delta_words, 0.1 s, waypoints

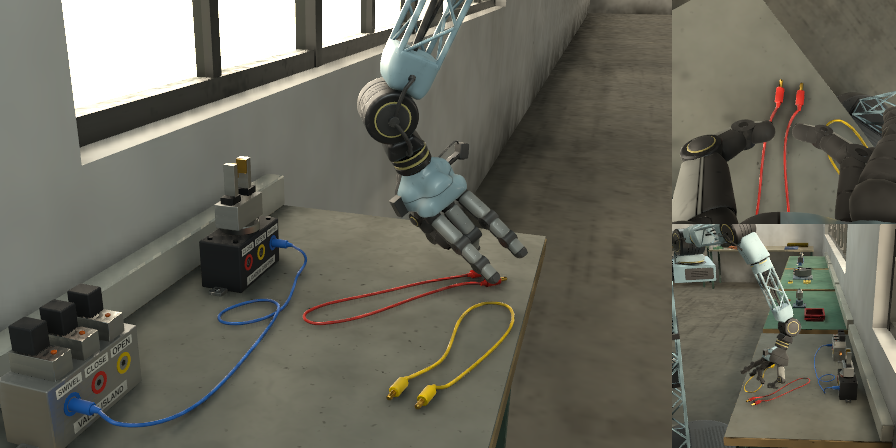R 201 447 1124, 45 87 19, 50 -7 -86, 20, tips 0 -23 158, 30 124 157, 0 20 160, -30 124 157. Camera 514, 0 34 94, 100 0 0

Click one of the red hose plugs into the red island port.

R right 7 down 9 away 1 cw 5 open 1t500500500i500500500m500500500r500500500
